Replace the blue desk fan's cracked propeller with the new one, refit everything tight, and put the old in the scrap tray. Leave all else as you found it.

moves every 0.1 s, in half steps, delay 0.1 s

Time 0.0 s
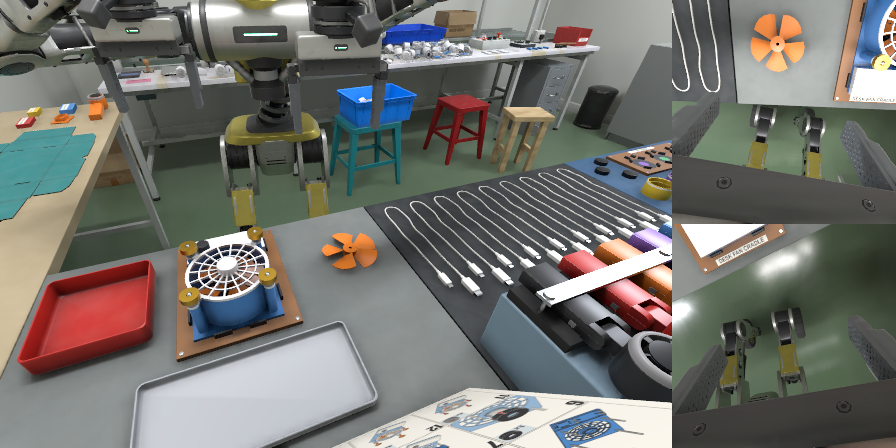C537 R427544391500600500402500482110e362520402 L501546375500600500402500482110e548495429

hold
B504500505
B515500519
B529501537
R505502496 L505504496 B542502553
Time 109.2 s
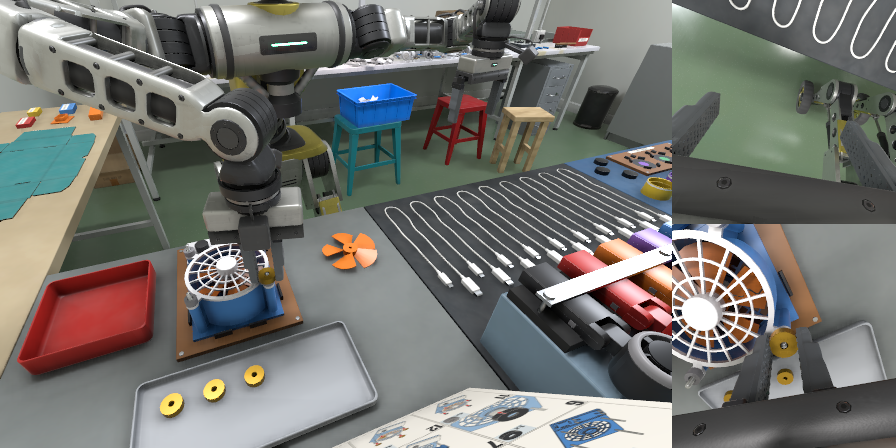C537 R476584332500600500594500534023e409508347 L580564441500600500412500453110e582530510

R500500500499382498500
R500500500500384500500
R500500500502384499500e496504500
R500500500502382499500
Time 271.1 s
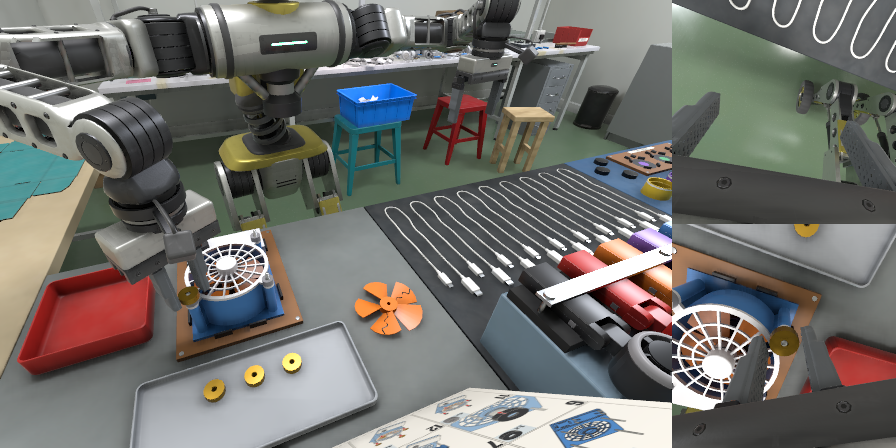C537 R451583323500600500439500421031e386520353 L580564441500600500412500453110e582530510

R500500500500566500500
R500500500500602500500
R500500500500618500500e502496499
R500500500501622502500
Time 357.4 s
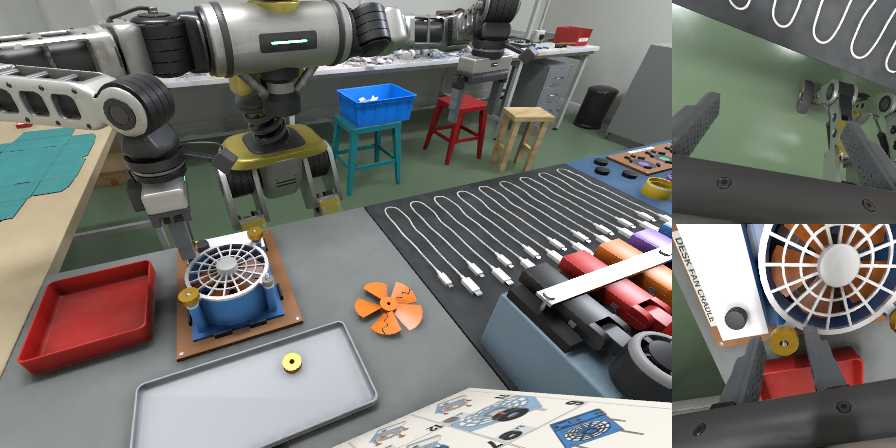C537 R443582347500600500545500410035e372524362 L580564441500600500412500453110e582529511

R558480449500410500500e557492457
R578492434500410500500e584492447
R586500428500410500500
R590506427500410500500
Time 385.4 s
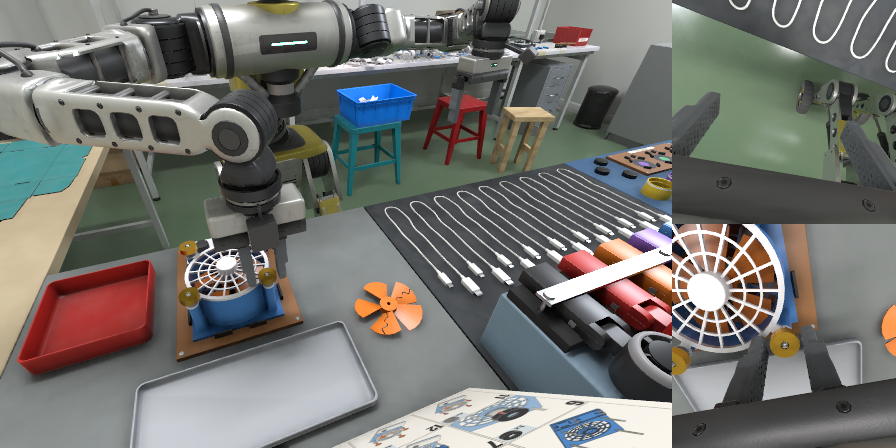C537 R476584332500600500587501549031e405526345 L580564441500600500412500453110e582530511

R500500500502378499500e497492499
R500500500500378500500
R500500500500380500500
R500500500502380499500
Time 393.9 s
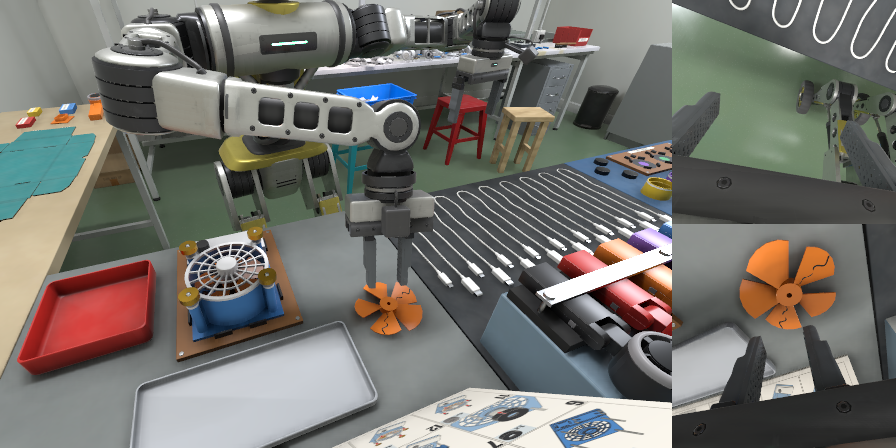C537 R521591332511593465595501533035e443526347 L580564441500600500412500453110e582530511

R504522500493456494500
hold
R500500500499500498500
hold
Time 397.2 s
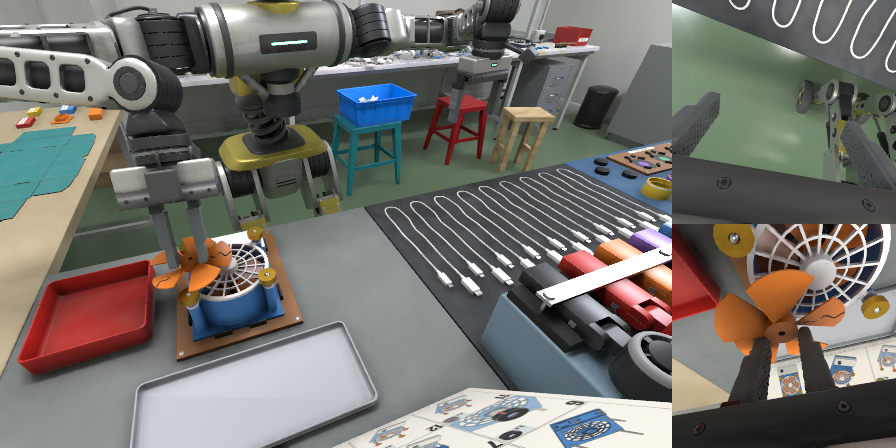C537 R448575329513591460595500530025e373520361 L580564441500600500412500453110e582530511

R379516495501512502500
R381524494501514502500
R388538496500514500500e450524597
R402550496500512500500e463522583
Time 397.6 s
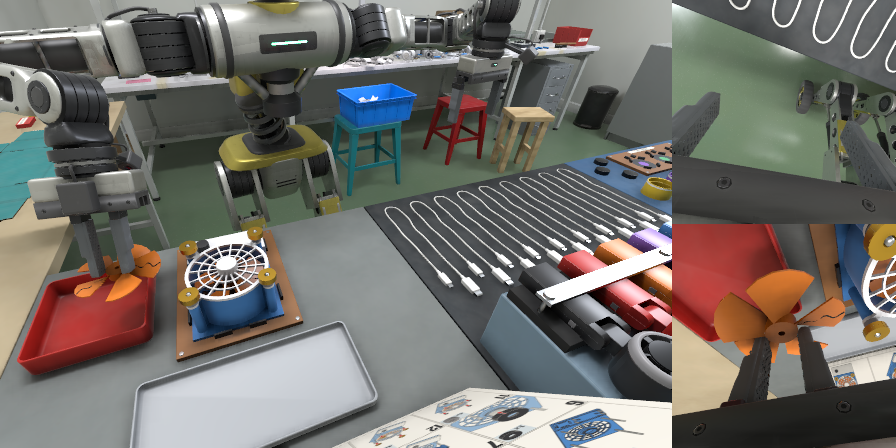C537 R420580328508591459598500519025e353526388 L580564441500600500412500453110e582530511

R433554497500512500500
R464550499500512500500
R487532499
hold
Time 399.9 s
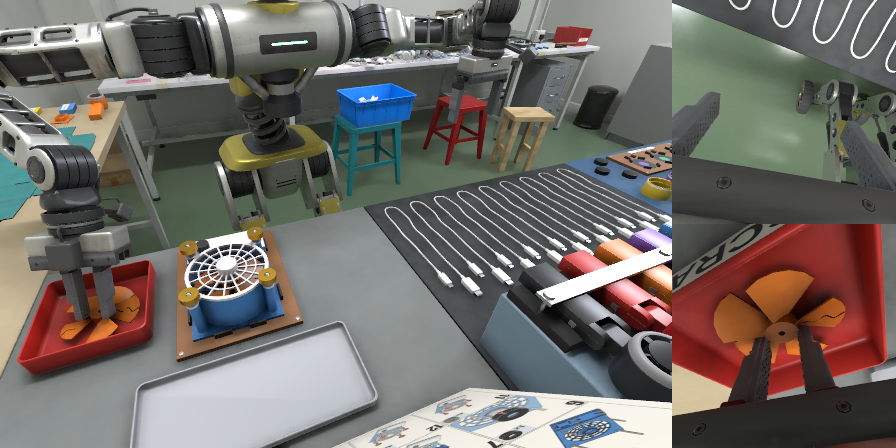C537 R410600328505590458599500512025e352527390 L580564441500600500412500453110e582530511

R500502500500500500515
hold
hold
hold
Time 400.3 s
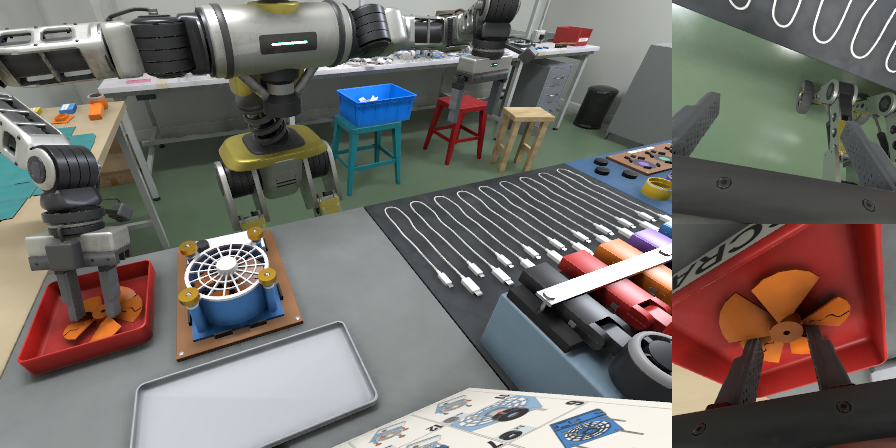C537 R410600328505590458599500512040e352527390 L580564441500600500412500453110e582530511

R500498500
R500476500
R500446500
R500414500
R500394500e492508521
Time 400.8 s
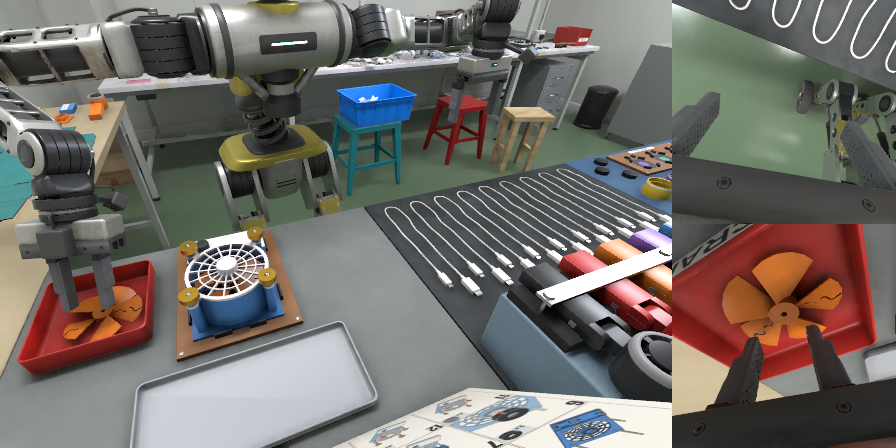C537 R410590328505590457599500511040e351527393 L580564441500600500412500453110e582530511

R500386500e498512510
R500390500
R501410502
R501436502
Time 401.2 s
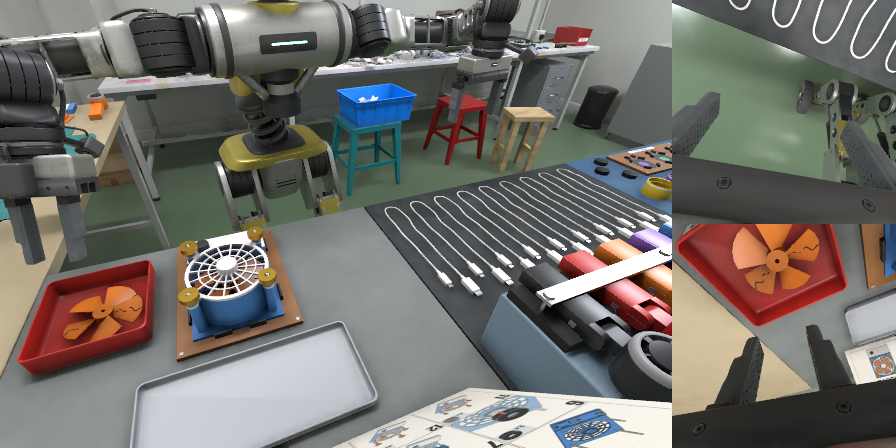C537 R410569328505590457599500512040e350528395 L580564441500600500412500453110e582530511

R501468497
R501490497
hold
hold
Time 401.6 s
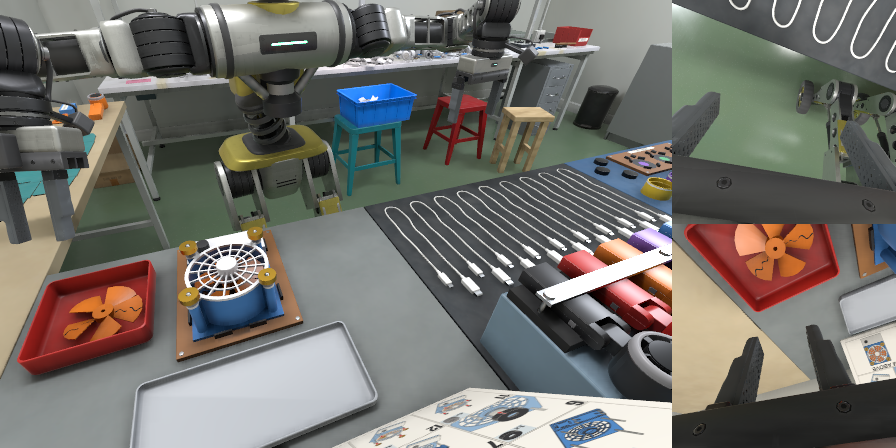C537 R410563328505590458599500511040e351528393 L580564441500600500412500453110e582530511

R500500500
hold
hold
hold
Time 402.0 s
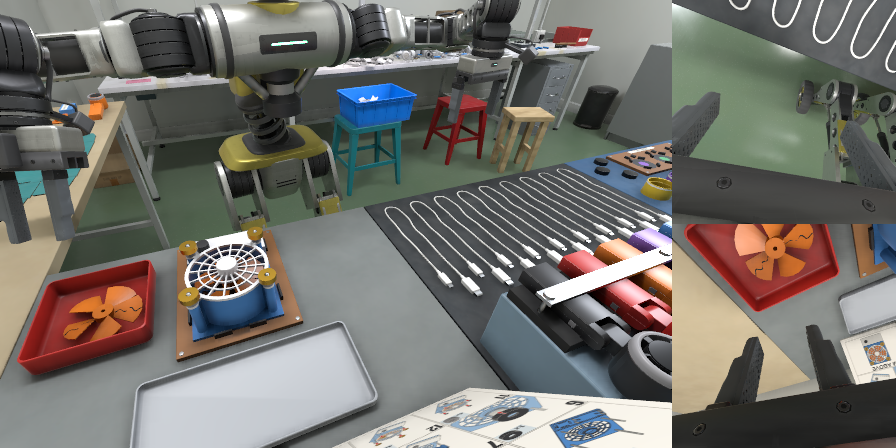C537 R410563328505590458599500512040e351528393 L580564441500600500412500453110e582530511

hold
hold
hold
hold
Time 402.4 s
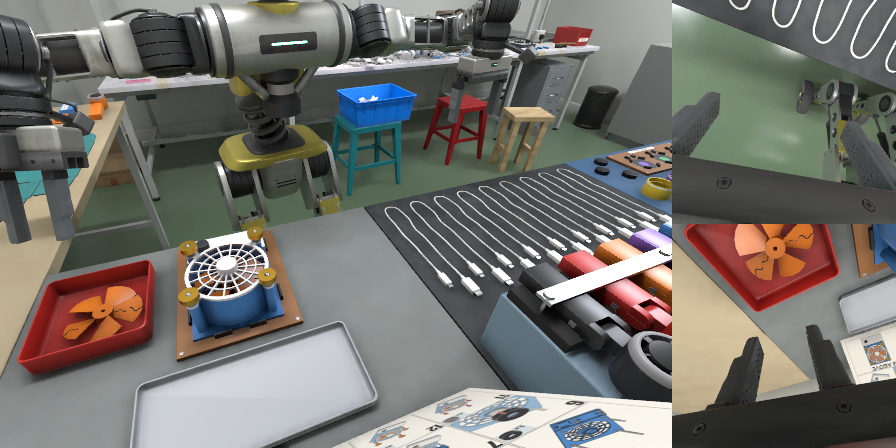C537 R410563328505590458599500511040e351528393 L580564441500600500412500453110e582530511

done
